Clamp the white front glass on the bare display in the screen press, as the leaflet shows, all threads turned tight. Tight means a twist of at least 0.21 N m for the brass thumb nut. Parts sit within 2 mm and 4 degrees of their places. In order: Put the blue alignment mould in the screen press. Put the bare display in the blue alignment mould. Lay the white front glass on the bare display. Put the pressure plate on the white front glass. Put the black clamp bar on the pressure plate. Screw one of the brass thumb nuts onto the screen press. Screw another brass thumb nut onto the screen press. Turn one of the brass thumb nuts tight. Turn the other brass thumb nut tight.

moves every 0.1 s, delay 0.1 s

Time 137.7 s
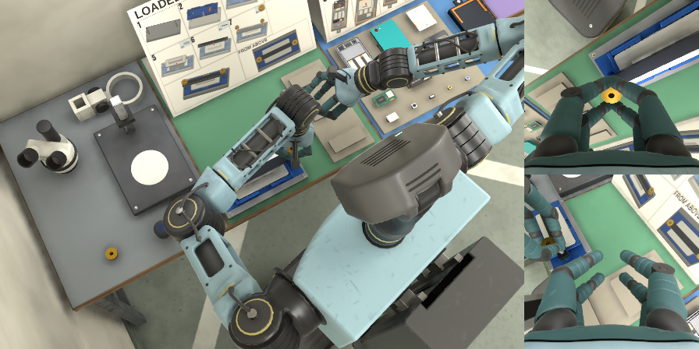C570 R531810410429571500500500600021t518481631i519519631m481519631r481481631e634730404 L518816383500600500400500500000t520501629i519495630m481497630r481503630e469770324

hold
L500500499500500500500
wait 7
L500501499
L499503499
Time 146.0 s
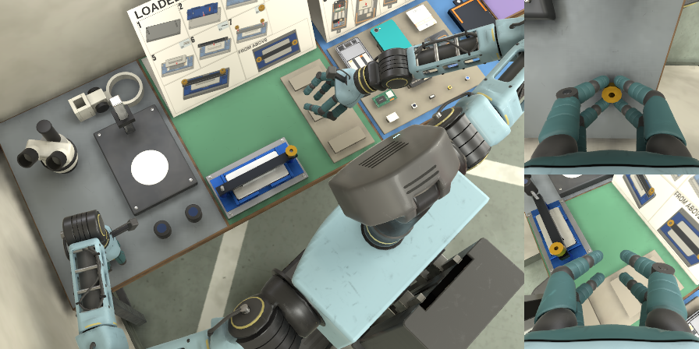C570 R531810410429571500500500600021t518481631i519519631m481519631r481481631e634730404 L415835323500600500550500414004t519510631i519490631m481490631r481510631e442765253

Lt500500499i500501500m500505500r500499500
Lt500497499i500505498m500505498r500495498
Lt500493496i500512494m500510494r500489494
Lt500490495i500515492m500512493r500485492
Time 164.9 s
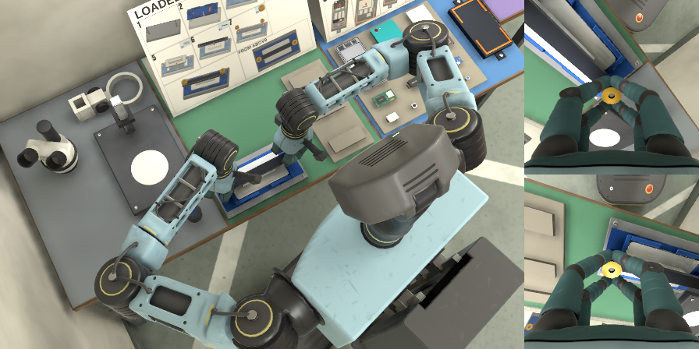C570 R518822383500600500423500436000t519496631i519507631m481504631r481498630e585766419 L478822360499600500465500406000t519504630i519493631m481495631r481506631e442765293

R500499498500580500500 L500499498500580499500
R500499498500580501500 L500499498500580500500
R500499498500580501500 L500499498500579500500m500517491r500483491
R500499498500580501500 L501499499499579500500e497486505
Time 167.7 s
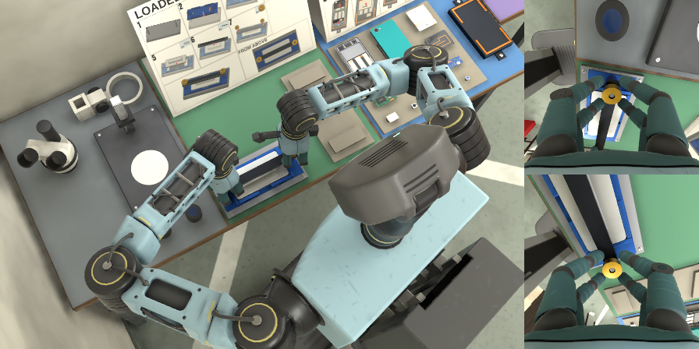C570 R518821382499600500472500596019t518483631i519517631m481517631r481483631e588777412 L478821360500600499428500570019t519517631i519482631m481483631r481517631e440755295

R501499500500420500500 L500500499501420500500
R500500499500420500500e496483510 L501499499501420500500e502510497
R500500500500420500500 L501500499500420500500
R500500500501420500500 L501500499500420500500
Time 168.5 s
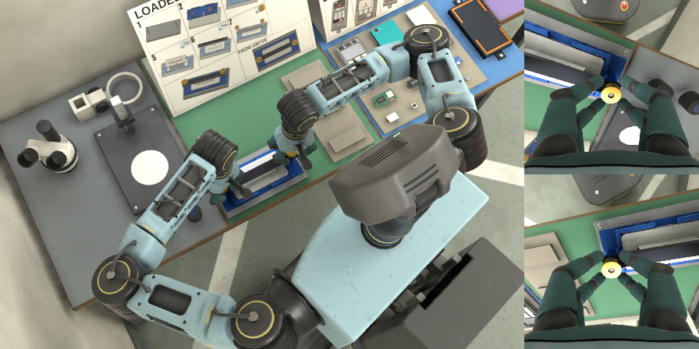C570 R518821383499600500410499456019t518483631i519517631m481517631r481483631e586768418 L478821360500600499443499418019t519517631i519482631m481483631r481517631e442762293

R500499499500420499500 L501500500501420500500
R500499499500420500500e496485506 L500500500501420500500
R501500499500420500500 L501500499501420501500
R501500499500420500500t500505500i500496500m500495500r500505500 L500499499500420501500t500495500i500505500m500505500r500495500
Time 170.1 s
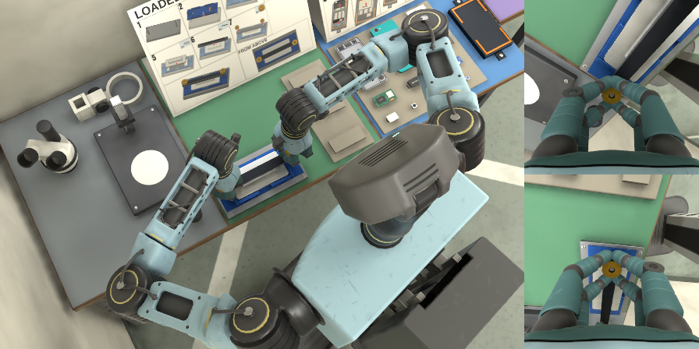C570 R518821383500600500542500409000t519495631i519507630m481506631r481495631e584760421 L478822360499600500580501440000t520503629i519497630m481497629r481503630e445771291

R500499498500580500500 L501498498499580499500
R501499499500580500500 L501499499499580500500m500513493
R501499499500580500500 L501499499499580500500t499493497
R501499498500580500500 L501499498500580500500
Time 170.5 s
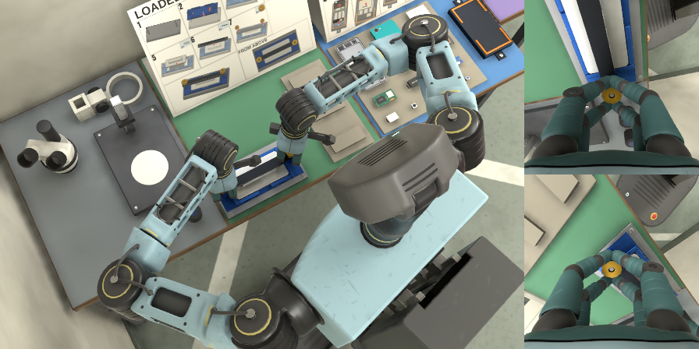C570 R518822383500600500458500409000t519495631i519507630m481504630r481498630e585764419 L478822360499600500507500400000t520502629i519496631m481497630r481503630e443766292

R501499498500580500500r500513493 L500499498500580499500
R501499498500580500500 L500499498499579499500
R501499498500579500500 L500499498499579500500e496485505
R500499498500579500500 L501498498500579500500
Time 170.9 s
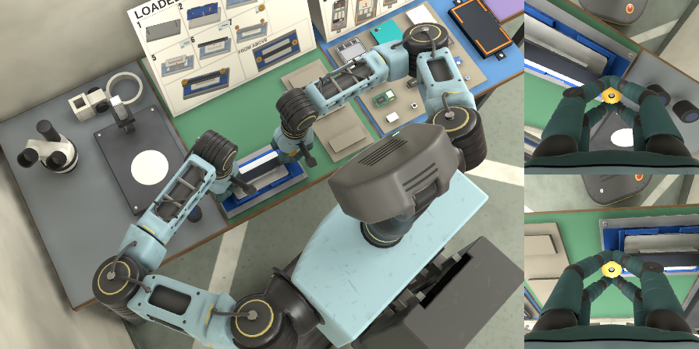C570 R518822383500600500404500473000t519495631i519507630m481504631r481497630e586768417 L478822360500600500429500430000t520502629i519496631m481497630r481503630e441762293

R500499498500579501500e502511494 L501499498500580500500
R500499498500580501500 L500499498500580500500
R500499498500580501500 L500498498500580500500
R500499498500580500500 L500498498500580500500
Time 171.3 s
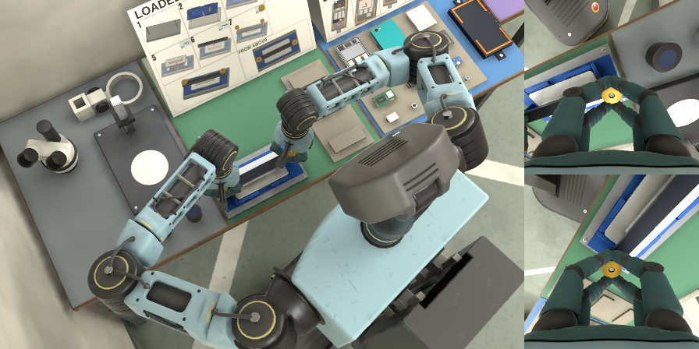C570 R518822383500600500411500546000t519495631i519507630m481504630r481498630e587771416 L478822360500600500400500498000t520502629i519496631m481497630r481504631e441759294

R500499498500580500500 L500498498500580500500
R500499498500580500500 L500499498500580500500e498487504
R500499498500580500500 L500498499500580500500
R500499498500580500500e501515489 L500498499500580500500
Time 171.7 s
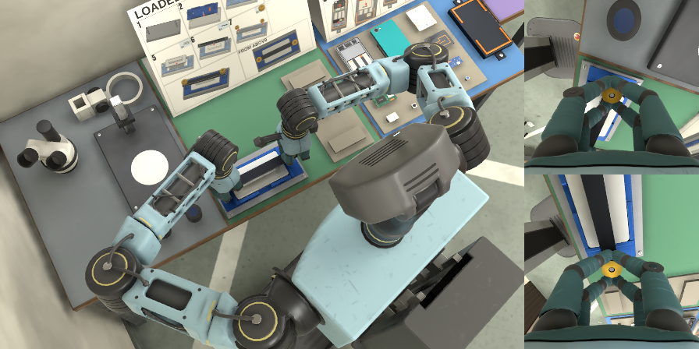C570 R518822383500600500477500597000t519495631i519507630m481504631r481497630e588776413 L478822360500600500433500574000t520502629i519496631m481498630r481504631e440756295

R500499499500580500500 L500498499500579500500
R500499499500576500500t499510495i500486493m500485492 L500498499500576500500r500485492
R500499499500557500500t499505497i500491495m500491495r500507496 L500498499500558500500t499498498i500509494m500506496r500492494
R500499499501536500500t499495500i500502499m500504499r500495500 L500498499500536500500t499508501i500497499m500494500r500504499
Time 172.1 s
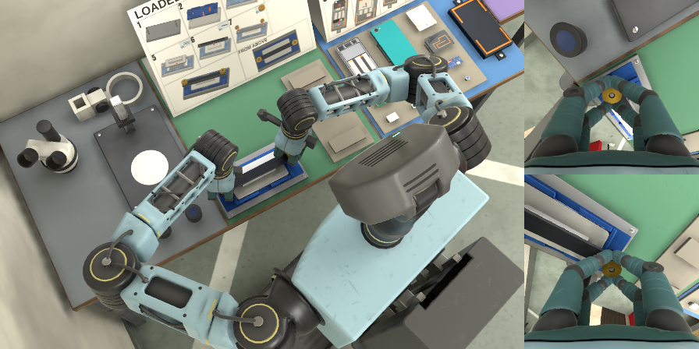C570 R518822383500600499564501577000t519495631i519507630m481504631r481498630e588783408 L478822360500600500519500598000t520502629i519496631m481498630r481504631e439752296

Rt499489500i500509500m500512500r500486501 L500498499500517500500t499514502i500488500m500486501r500512500
R500498499t499488501i500511501m500514501r500484502 Lt499515502i500486501m500485502r500513501
Rt500490501i500511502m500513501r500485502 Lt499512501i500487500m500486502r500513501
Rt500496500m500506500r500493500 Lt500504500i500494500m500493501r500506501
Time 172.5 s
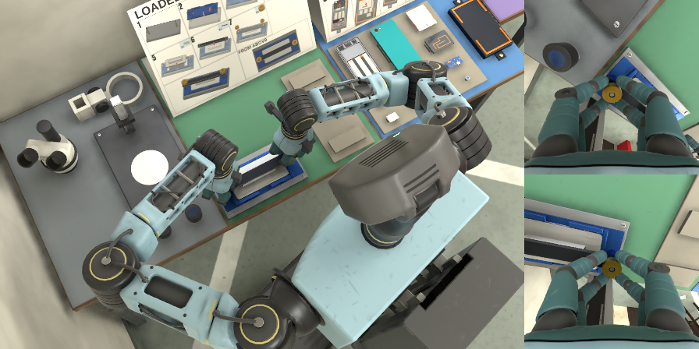C570 R518821383500600500574500567016t518483631i519516631m481516631r481484631e588784407 L478821360500600500533500594017t519517631i519484631m481484631r481516631e439751296

Ri500502500m500501500r500498500 Li500498500m500498500r500502500
Rt500501500i500499500r500501500 Lt500498500i500501500m500501500r500499500
R501500499500487500500 L501500499500487500500
R501500499500464500500 L501500499500464500500
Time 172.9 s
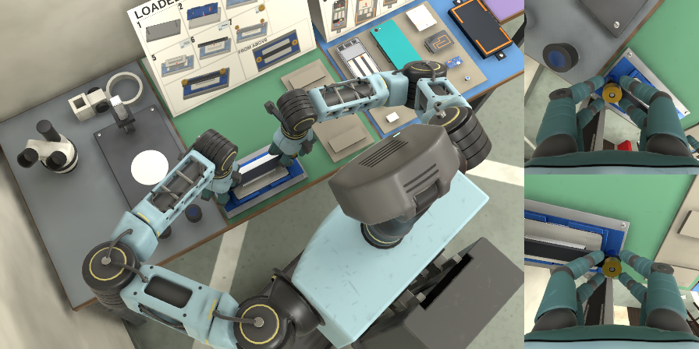C570 R518821383500600500573500568018t518483631i519518631m481518631r481482631e588784407 L478821360500600500531500595018t519517631i519483631m481482631r481518631e439751296

R500500499500442500500 L501500499500442501500
R500499499500428500500e498481515 L500500499500428501500e501507499
R500499499500422500500 L500500499500422501500
R501499499500421500500 L500499499501420501500
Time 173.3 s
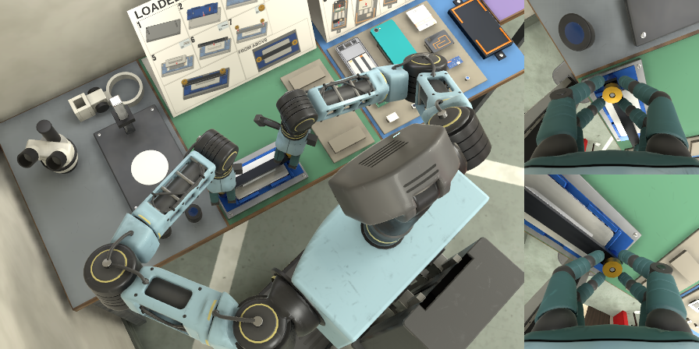C570 R518821382500600500525500597018t518483631i519517631m481517631r481483631e588781410 L478821360500600499475501597018t518517631i519483631m481483631r481517631e440753296

R501499500500420500500 L501499499501420500500
R501499499500420500500 L501500499501420500500
R501499500500420500500 L501499500501420500500e502510498
R500500499500420500500 L501500500500419500500
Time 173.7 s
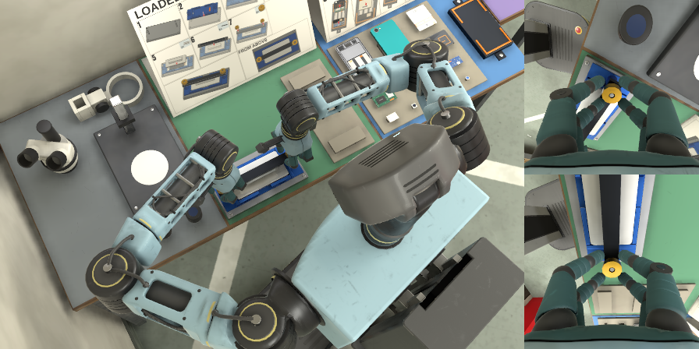C570 R518821382500600500434499575018t518483631i519517631m481517631r481483631e587774414 L478821360500600500406500534018t518517631i519483631m481483631r481517631e440757294

R500500500500420500500 L501500499500419500500
R500500499500420500500e496483509 L500500499500420500500
R501499500500420500500 L500499499500420500500
R501499499500420500500 L500499499500420500500
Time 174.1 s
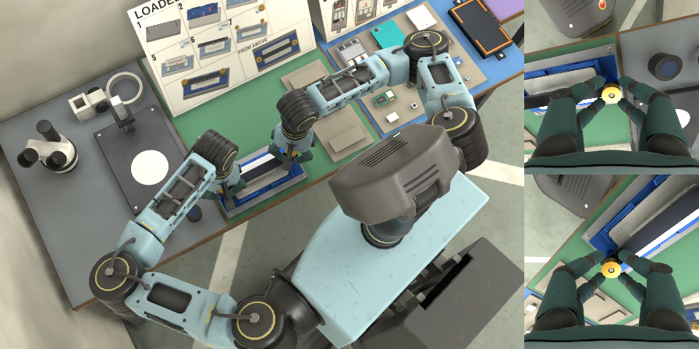C570 R518821383499600500400499498018t518483631i519517631m481517631r481483631e586769417 L478821360500600500414500450018t518517631i519483631m481483631r481517631e441761293

R501499499500420499500 L501500499500420501500e504511499
R500500499501420500500 L501500499500420501500
R500500499501420500500 L501500499501420501500
R500500500501420500500 L500500499501419501500
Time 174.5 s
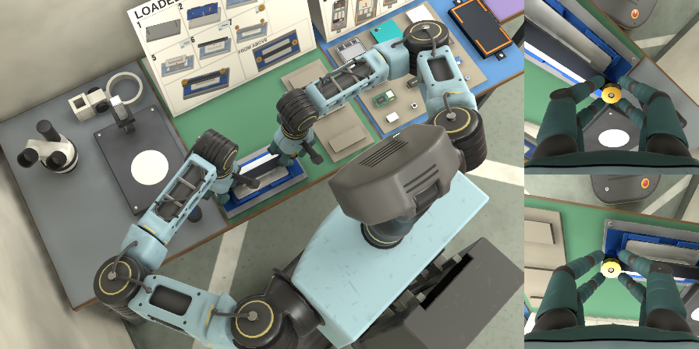C570 R518821382499600500429499430018t518483631i519517631m481517631r481483631e585766419 L478821360500600499472499404018t518517631i519483631m481483631r481517631e442764293

R501499500501420500500 L500499499501419500500
R501499499500420500500 L500499499501420500500e506514497
R501499499500420499500t500506500i500495500m500495500r500506500 L501500499501420500500t500495500i500504500m500505500r500495500
R500499499501419500500 L500500499500420501500
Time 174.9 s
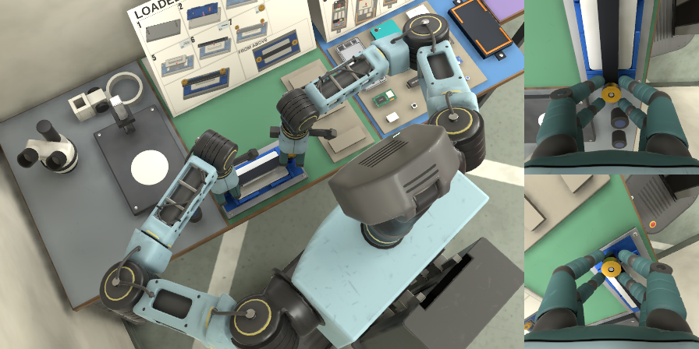C570 R518821383499600500518500402016t518484631i519516631m481517631r481483631e585761420 L478821360500600500564500423016t518516631i519484631m481484631r481517631e444769292

R500499499501419500500t500506500i500494500m500495500r500506500 L501500499500420500500t500495500i500504500m500505500r500495500
R500499499501419500500t500506500i500494500m500495500r500506500e495486504 L500500499500420500500t500495500i500504500m500505500r500495500e508515498
R501500499500434500500t500506500i500494500m500495500r500506500 L501500499501434500500t500495500i500504500m500505500r500495500
R500500499500460500500t500506500i500494500m500495500r500506500 L500499499500460501500t500495500i500504500m500505500r500495500
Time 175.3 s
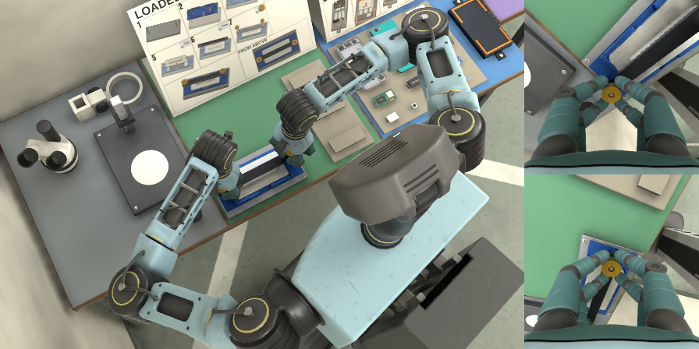C570 R518821383499600500581500442003t519491631i519510631m481511631r481490631e584759421 L478821360500600499599500488006t518510631i519488631m481489631r481511631e446774291

R500500499500495500500i500494500m500495500r500505500 L501499499500495501500t500499500i500504500m500505500r500495500
R500499499500528500500i500499500m500495500r500501500 L500499499500528500500t500499500i500500501m500501500r500497500
R500500499500553500500t500504498i500493497m500494498r500507497 L500500499500552500500t500495498i500506498m500507497r500494497
R501500499500568500500t500509495i500487493m500490494r500512493 L500500499500568500500t500491496i500512494m500512494r500489494
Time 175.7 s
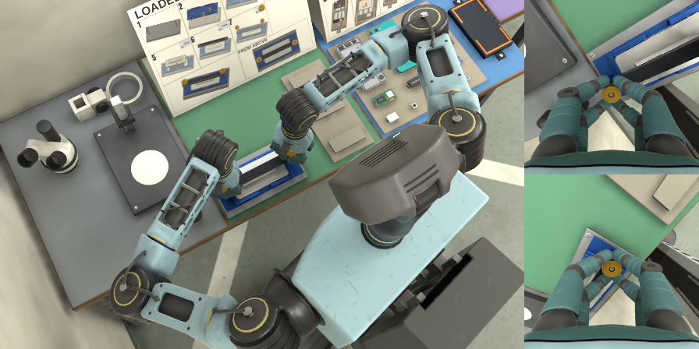C570 R518821383499600500580500440000t519494632i519508632m481507632r481493632e583758421 L478821360500600500599500487001t519508631i519490631m481492631r481507631e447774291

R501500498500575500500t500511494i500484492m500487493r500516492 L500499499500575500500t500488494i500517491m500517491r500484491e491483503
R500499498500578500500t500511494i500483491m500484491r500517491 L500499499500578500500m500515492
R500498498500579500500 L500498499500579499500t500493497i500512494r500486493
R500498498500580500500m500487493r500513493e502509497 L501498499500580499500
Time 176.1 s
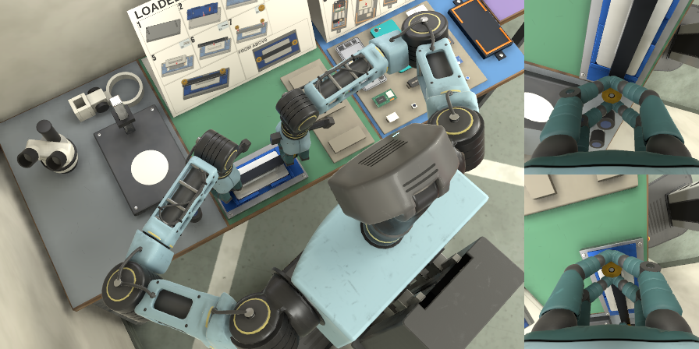C570 R518822383500600500522500402000t520497630i519504630m481504630r481498629e584761421 L478822360499600500566500425000t519501628i519495629m481498629r481504629e445770292

R500498499500580500500t499511495 L501498498500580499500t499495498
R501499499500580501500 L501498498500580500500m500511494
R501499498500580501500i500485492 L501498498500580500500
R501499498500580501500 L501498499500580500500e495484505
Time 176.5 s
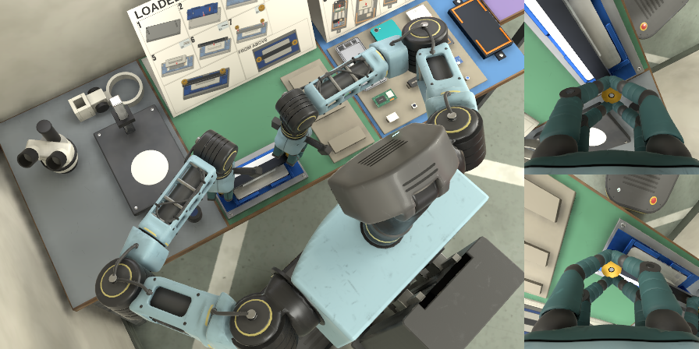C570 R518822383500600500432500427000t520496631i519504630m481504630r481498629e585765419 L478822360500600500475500403000t519501629i519495629m481498629r481504630e442765292

R500498498500580500500 L500498499499580500500
R500498498499580500500 L500498499499579500500
R500498498500580500500 L500498498500579500500
R500499498500580501500e502512494 L500498498500579500500
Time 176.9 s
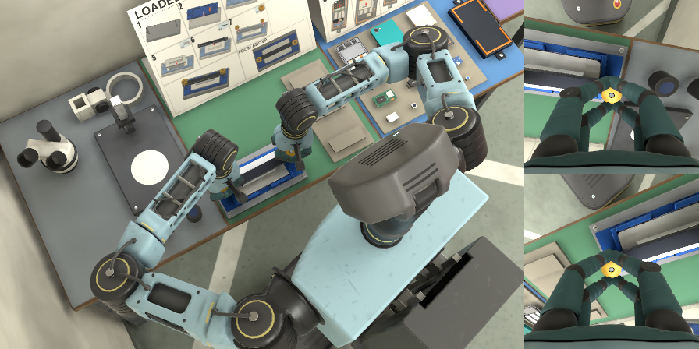C570 R518822383500600500400500505000t520496631i519504630m481504630r481498629e586770417 L478822360500600500411500455000t519501629i519495629m481498629r481505630e441760294

R500499498500580500500 L500498498500580500500
R500498498500579501500 L500498498500580500500
R500498498500579500500 L500498498500580500500e498486505
R500498498500579500500 L500498498500580500500
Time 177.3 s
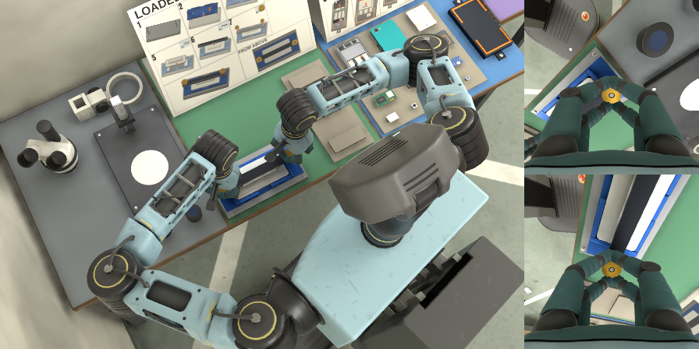C570 R518822383500600500438500579000t520497631i519504630m481504630r481498629e587774415 L478822360500600500408500539000t519501629i519495629m481498629r481504630e440757294

R500498498500580500500 L500498499499580500500i500512494
R500498499500580500500 L500498498499580500500t499495497
R500498499500580500500e501516488 L500498499500580500500
R500498499500580500500 L500498498500579500500
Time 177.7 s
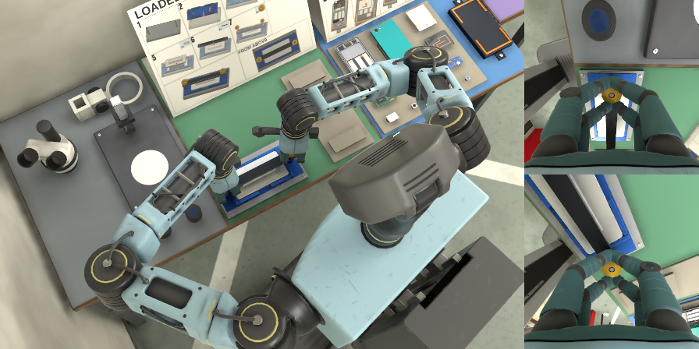C570 R518822383500600499509501600000t520497631i519504630m481505630r481499629e588778412 L478822360500600499460500592000t519501629i519495629m481498629r481505630e440754295

R500499499501568500500t499508495i500487493m500489494r500510494 L500498499500568500500t499496498i500510495m500509495r500488494
R500498499501547500500t499499498i500497497m500498498r500500498 L500498499500547500500t499504500i500501498m500500499r500498497
R500498499501525500500t499490500i500509500m500509501r500489501 L500498499500526500500t499513502i500491501m500489502r500508500
Rt499486501i500514501m500512501r500484502 Lt499515502i500488502m500485502r500512501
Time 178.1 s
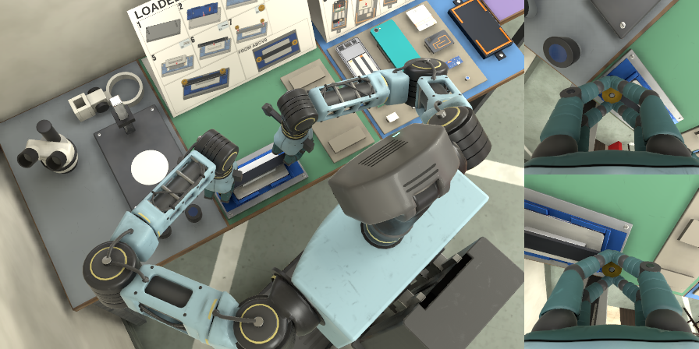C570 R518822383500600500572500569000t519494630i519504630m481506630r481497629e588783408 L478822360500600500529500596000t519505629i519494629m481496629r481506629e439752296

R500498499500504500500t499486501i500515501m500513501r500483502 Lt499514502i500487502m500484502r500513502
Rt500493501i500512501m500509501r500486502 Lt500508501i500492501m500487501
Rt500498500i500505500m500503500r500495500 Lt500502501i500497501m500495501r500504501
R501500499t500501500i500500501r500501500 Lm500500501r500501500
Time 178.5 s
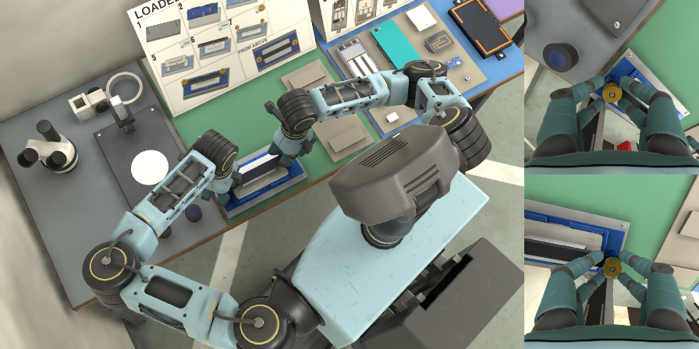C570 R518821383500600500575500567021t519482631i519519631m481518631r481481631e588783407 L478821360499600500533500595020t518518631i519482631m481481631r481518631e439751296

Ri500498500m500499500 Li500501500m500502500r500499500
Rr500502500 Lt500499500
R501500499500487500500 L501499499500487500500
R500499499500464500500 L501499499500464500500m500501500e500501500
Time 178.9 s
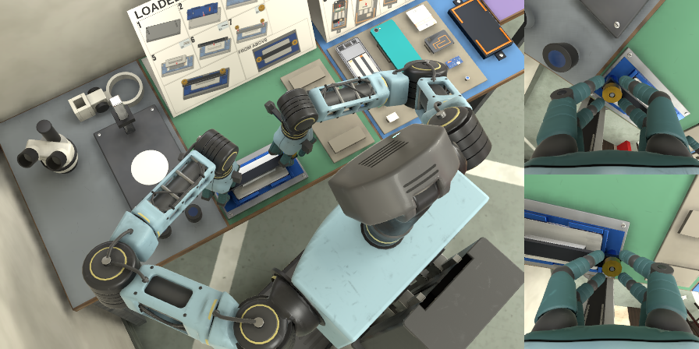C570 R518821383500600500574501567019t519483631i519518631m481517631r481483631e588783407 L478821360499600500532500595018t518517631i519483631m481482631r481517631e439751296

R500499499501441500500 L501499499500442500500
R500499499501427500500e497481515 L500500499501428500500
R501499499500422500500 L500500499501422500500
R501499500500421500500 L500500499500420500500
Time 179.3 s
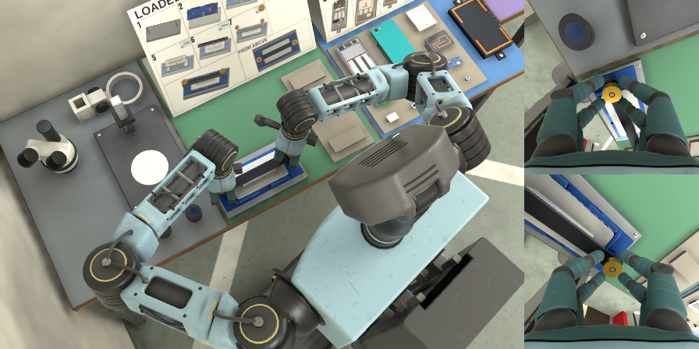C570 R518821382500600500513500599018t519483631i519518631m481517631r481483631e587779411 L478821360500600500464500593018t518517631i519483631m481483631r481517631e439753295

R501500500500420500500 L501500499500420500500
R501500500500420500500 L501499499500420500500
R501500499500420500500 L501499500500420501500
R500499499500420500500 L500500499500420501500e502508499
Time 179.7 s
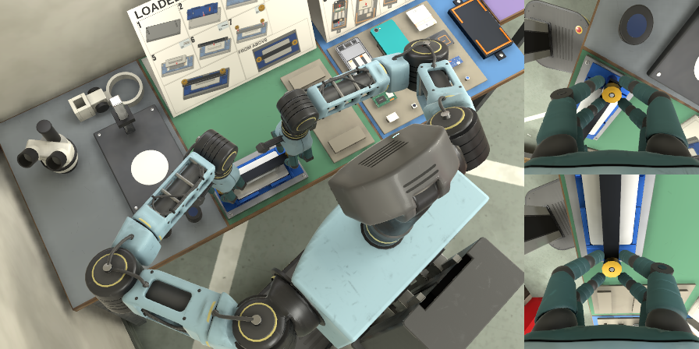C570 R518821383500600500442500581018t519483631i519518631m481517631r481483631e587775414 L478821360500600500410500543018t518517631i519483631m481483631r481517631e440756294

R500499499500420500500 L501500499500420501500
R500499499500420500500e496483509 L500500499501420500500
R501499500501420500500 L501499499501420500500
R501499499500420500500 L500499499501420500500
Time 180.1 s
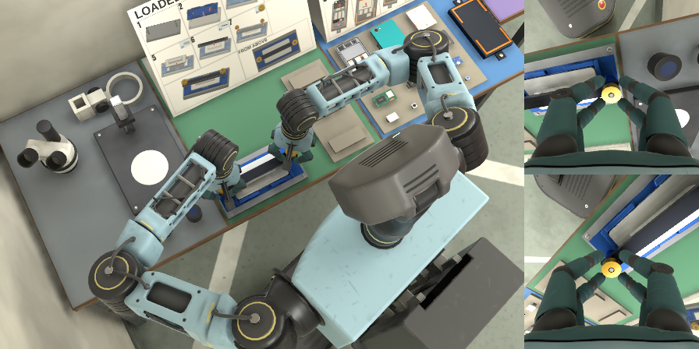C570 R518821383499600500400499508018t519483631i519518631m481517631r481483631e586770417 L478821360499600500409499459018t518517631i519483631m481483631r481517631e441759294

R501499499501420500500 L500499499500420500500
R500500499500419499500 L501500499500420500500
R500500500501419500500 L501500499500420500500
R500500500500420500500 L501500499501420501500e505513498
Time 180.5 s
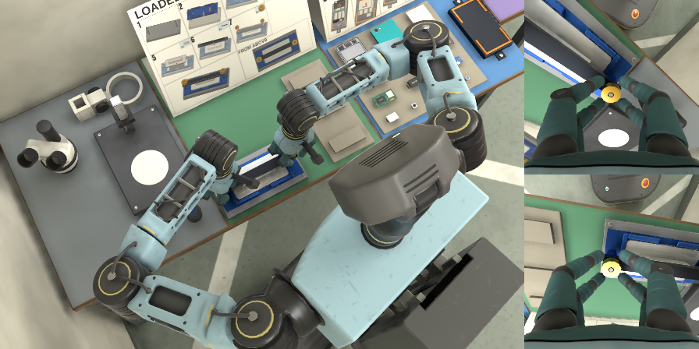C570 R518821382500600500429500429018t519483631i519518631m481517631r481483631e586766419 L478821360500600500472500404018t518517631i519483631m481483631r481517631e442764293

R501499500501420500500 L500500499501420501500
R501499499500420500500 L500500499501420501500
R501499499501420500500t500504500i500495500m500496500r500505500e494486504 L500499499500419500500t500494500i500505500m500505500r500495500
R500499499501420500500 L501499499501419500500
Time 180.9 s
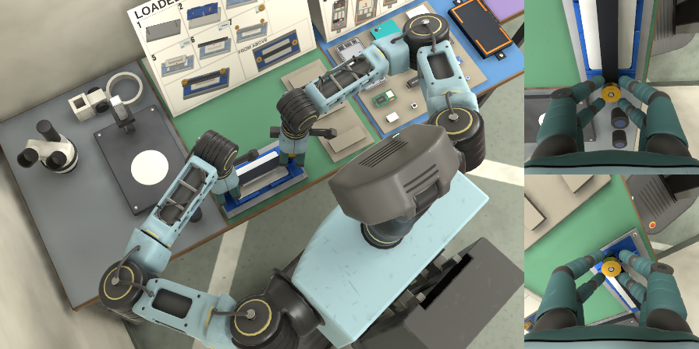C570 R518821383499600500509500400018t519483631i519517631m481517631r481483631e585762420 L478821360499600500555500417018t518517631i519483631m481483631r481517631e444768292

R500499499501420500500t500504500i500495500m500496500r500505500 L501500499500420500500t500494500i500505500m500505500r500495500e508514498
R500500499500419500500t500505500i500495500m500496500r500505500 L501500499501420501500t500494500i500505500m500505500r500495500
R500500499500434500500i500495500m500496500r500505500 L500500499500435501500t500494500i500505500m500505500r500495500
R501500499500460500500t500505500i500495500m500496500r500505500 Lt500500499i500505500m500505500r500495500
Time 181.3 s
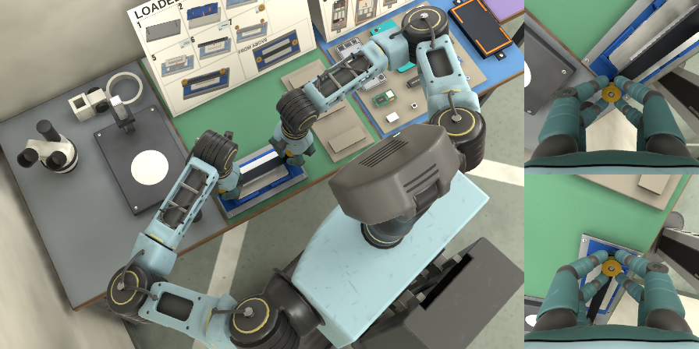C570 R518821383499600500582500442007t519489631i519512631m481512631r481489631e583758421 L478821360500600500599500488004t518510632i519489631m481489631r481511631e446773291

R501499499500495500500t500505500i500495500m500496500r500505500 L500500499500495500500i500505500m500506500r500495500
R500499499500528500500i500499500m500496500r500505500 L500500499500528500500t500496499i500503499m500503499r500497499
R500499499500553500500t500504500m500495500r500500499 L500499499500553500500t500491497i500507496m500508496r500492496
R500499499500568500500m500495500 L501499499500568500500t500489497i500512494m500511494r500488494
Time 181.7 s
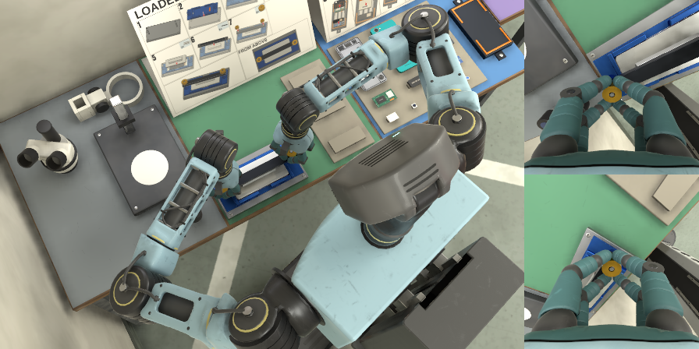C570 R518821383499600500580500441000t519493631i519509631m481508631r481493631e584758421 L478821360499600499599500486000t519507631i519493631m481494631r481507631e447774291

R501500499500575500500t500504498i500492497m500494497r500507497 L501499499500575499500t500490495i500513493m500512493r500487493e490482503
R501500498500578500500t500508496i500486494m500489494r500514494e501510497 L500499498500578499500t500491496i500513494m500513493r500486493
R500500498500579500500t500511494i500481491m500484491r500519492 L500499498500579499500i500513494m500512494r500487493
R500499499500580500500i500483492m500485492 L500498499500580500500
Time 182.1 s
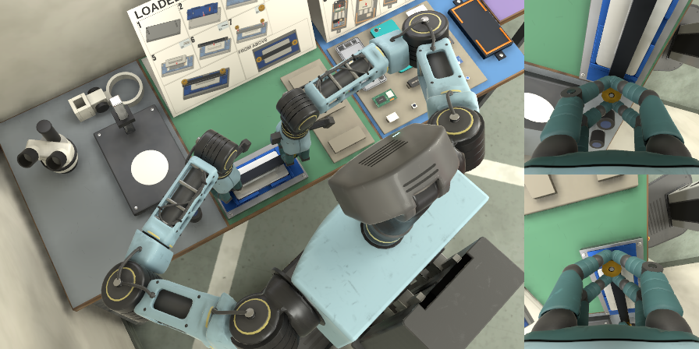C570 R518821383499600500522500402000t519494631i519506631m481507631r481495630e584761421 L478822360500600500566500425000t519502629i519495630m481497629r481504630e444770292

R500499499500580500500 L500498499500580500500i500513493
R500499499500580500500 L501499499499580500500
R500499499500580500500r500515492 L501499499499580500500t499495498i500512494m500508496r500489495
R500499499499580500500 L501499499499580500500t499494497i500513493m500509495r500487493e495484504
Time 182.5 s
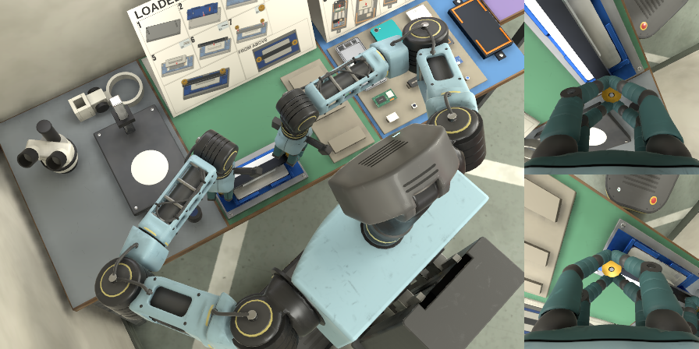C570 R518821383500600500440500420000t519494631i519505631m481507631r481496630e585764419 L478822360500600500486500401000t519501629i519494630m481498629r481505630e442765292

R500499499500580501500 L501499499500580500500i500514493m500510495
R501499498500580501500e502510495 L500498498500579500500
R501499498500579500500 L500499498500579500500t499495498i500512494m500507496r500488494
R500499499500579500500t499508497i500490495m500489495r500510495 L500499498499580500500t499494497i500515492m500509495r500486493
